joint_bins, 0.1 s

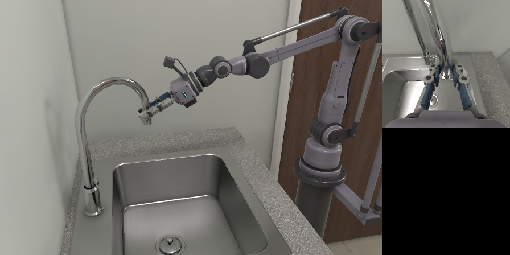R joints 0 -3 107 -5 30 6, 564 -15 409, 86 -5 -50, -6 -100 0, 22. Camera 614 827 765, -19 -88 -43, -98 21 0

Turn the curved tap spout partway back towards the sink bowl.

128 128 128 128 128 128 0
